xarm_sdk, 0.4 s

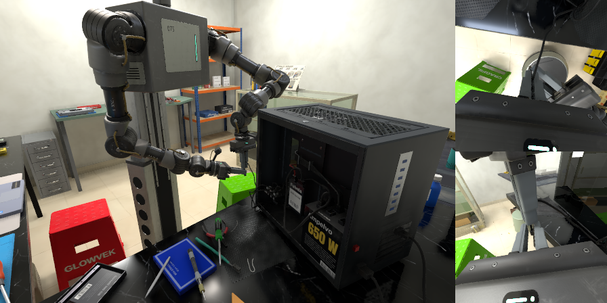R 330 107 860, 76 61 -22, 65 -74 18, 14. L 334 112 888, 10 -5 -99, -44 -90 0, 3. Base. Camera 730 -763 1321, -45 82 -36, 88 47 -2
right.set_servo_cartesian([330.0, 106.6, 859.6, 141.3, -73.6, 78.6])
right.set_gripper_position(108)
left.set_servo_cartesian([333.6, 112.2, 887.8, -180.0, -6.1, -26.0])
left.set_gripper_position(23)
base.move(0.0, 0.0, 0.0)

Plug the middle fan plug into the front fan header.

right.set_servo_cartesian([331.4, 108.0, 859.5, 141.3, -73.6, 78.6])
right.set_gripper_position(0)
left.set_servo_cartesian([333.2, 111.9, 888.1, -179.9, -6.2, -26.0])
left.set_gripper_position(0)
